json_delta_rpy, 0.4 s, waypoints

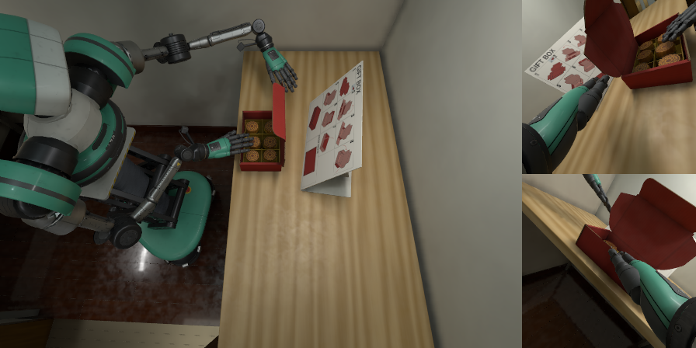R 413 178 782, 28 25 -93, 81 46 37, 30, tips 56 104 74, 27 144 97, 5 154 102, -17 145 98, -40 126 82. L 552 488 863, 14 -14 -98, -69 69 -20, 29, tips 55 -104 75, 27 -144 97, 5 -153 102, -17 -146 97, -40 -123 85. Base. Camera 658 -323 1758, -10 39 -92, 98 17 -3

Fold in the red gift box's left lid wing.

{"right": {"position": {"x": -1.9, "y": -0.3, "z": -8.7}, "rotation": {"roll": -0.1, "pitch": 1.7, "yaw": 0.1}, "grip": 0.30, "thumb": {"thumb_x": -0.2, "thumb_y": 0.0, "thumb_z": 0.0}, "middle": {"middle_x": 0.4, "middle_y": -0.9, "middle_z": 0.0}, "ring": {"ring_x": 0.5, "ring_y": -0.8, "ring_z": 1.1}, "little": {"little_x": 0.8, "little_y": -6.0, "little_z": 7.6}}, "left": {"position": {"x": 17.6, "y": -12.3, "z": -1.4}, "rotation": {"roll": -0.1, "pitch": -0.7, "yaw": -1.5}, "grip": 0.30, "thumb": {"thumb_x": -0.1, "thumb_y": 0.0, "thumb_z": 0.0}, "index": {"index_x": -0.4, "index_y": 0.7, "index_z": 0.3}, "middle": {"middle_x": -0.5, "middle_y": 0.8, "middle_z": 0.6}, "ring": {"ring_x": -0.2, "ring_y": -0.7, "ring_z": -0.6}, "little": {"little_x": 0.0, "little_y": -0.1, "little_z": -0.1}}, "base": {"forward": 0.1, "left": -0.1, "turn_left": 0.0}}
